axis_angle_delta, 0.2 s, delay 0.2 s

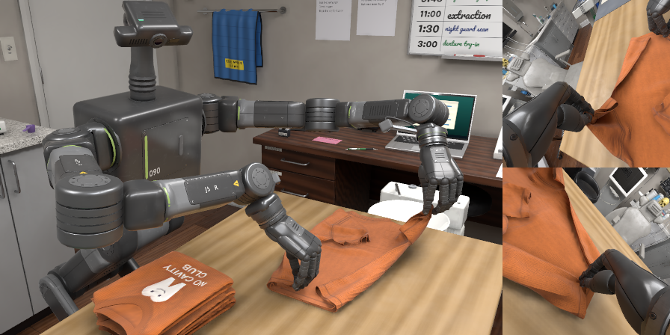R 508 -57 21, -3 -1 -100, 96 26 -3, 0, tips 14 44 125, 21 50 126, 3 49 127, -13 48 122, -28 49 109. L 677 224 107, 0 0 -100, -58 82 0, 0, tips 13 -41 123, 22 -48 125, 2 -48 125, -12 -47 122, -28 -49 109. Base. Camera 882 -752 543, -54 77 -34, 82 57 -2

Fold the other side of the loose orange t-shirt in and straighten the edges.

right position: -0.1 -0.1 0.5; rotation: -0.12 0.26 -0.96 0.2; gripper: 0.0; thumb: 0.6 4.0 -2.1; index: -0.3 -2.2 -1.0; middle: 0.2 -1.3 -0.7; ring: 0.0 0.1 0.0; little: 0.0 0.1 0.0
left position: 0.0 0.0 0.0; thumb: 0.6 -3.3 -1.8; index: -0.5 2.1 -1.1; middle: 0.3 1.1 -0.6; ring: 0.0 0.0 0.0; little: 0.0 0.0 0.0
base: 0.0 0.0 0.0
